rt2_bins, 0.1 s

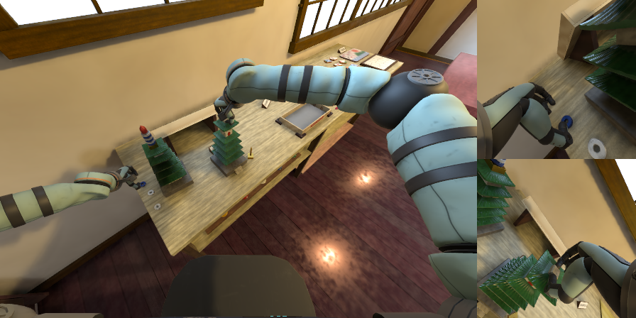R 572 43 236, 7 -10 -99, 76 65 -1, 7, tips 15 25 90, 15 51 91, 5 38 52. L 452 396 38, 13 -22 -97, -86 -51 0, 24, tips 13 -14 90, 13 -64 91, 5 -37 62. Base. Head 0 46. Camera 141 2 596, 60 0 -80, 0 -100 0

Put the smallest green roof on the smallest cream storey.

0 128 128 127 128 128 128 255 128 128 128 128 128 128 128 128 128 128 128 128 128 128 128 180 128 128 128 128 128 128 128 128 128 128 128 128 128 128
